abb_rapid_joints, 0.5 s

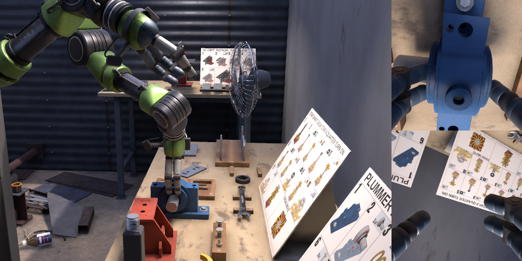R joints 9 -14 139 -16 -61 -117, 516 -271 1231, 68 22 -70, -49 85 -21, 53, tips 0 -35 146, 12 35 147, -12 34 147. L joints -38 22 52 -31 -100 -50, 468 -10 892, 0 0 -100, -1 100 0, 53, tips 0 37 145, 12 -33 146, -12 -34 146. Torso joints 839. Base. Camera 599 -1113 1350, -6 96 -27, 100 7 0
T_ROB_R: MoveAbsJ [8.9,-13.5,138.7,-16.3,-60.8,-117.3], vmax, fine, tool0;
T_ROB_R: g_MoveTo 52.6;
T_ROB_R: Set_thumb [0.0,-35.0,145.9];
T_ROB_R: Set_index [11.5,34.8,146.7];
T_ROB_R: Set_middle [-11.5,34.4,146.8];
T_ROB_L: MoveAbsJ [-37.8,21.6,52.3,-30.7,-100.1,-49.8], vmax, fine, tool0;
T_ROB_L: g_MoveTo 53.3;
T_ROB_L: Set_thumb [0.0,36.9,145.1];
T_ROB_L: Set_index [11.5,-33.4,146.4];
T_ROB_L: Set_middle [-11.5,-33.7,146.4];
Set_torso [839.5];
Set_base [0.0,0.0,0.0];

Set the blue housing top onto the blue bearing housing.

T_ROB_R: g_MoveTo 30.2;
T_ROB_R: Set_thumb [0.0,-23.8,145.7];
T_ROB_R: Set_index [11.5,24.1,145.7];
T_ROB_R: Set_middle [-11.5,24.0,146.7];
T_ROB_L: MoveAbsJ [-37.9,21.7,52.1,-30.7,-100.1,-49.7], vmax, fine, tool0;
T_ROB_L: g_MoveTo 75.0;
T_ROB_L: Set_thumb [0.0,50.5,144.7];
T_ROB_L: Set_index [11.5,-47.8,146.5];
T_ROB_L: Set_middle [-11.5,-48.0,146.4];
